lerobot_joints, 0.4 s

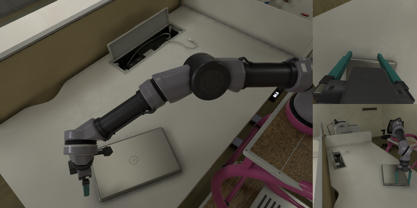R joints -47 75 28 43 -48 64 -13, 686 606 68, 9 18 -98, 89 -45 0, 80. Camera 267 671 922, 43 -45 -79, -74 -67 -2
{"j1.pos": -46.7, "j2.pos": 75.0, "j3.pos": 27.8, "j4.pos": 43.2, "j5.pos": -47.7, "j6.pos": 64.2, "j7.pos": -13.4, "grip.pos": 100}

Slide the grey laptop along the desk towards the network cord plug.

{"j1.pos": -46.8, "j2.pos": 77.2, "j3.pos": 27.4, "j4.pos": 42.6, "j5.pos": -47.5, "j6.pos": 62.2, "j7.pos": -12.7, "grip.pos": 100}
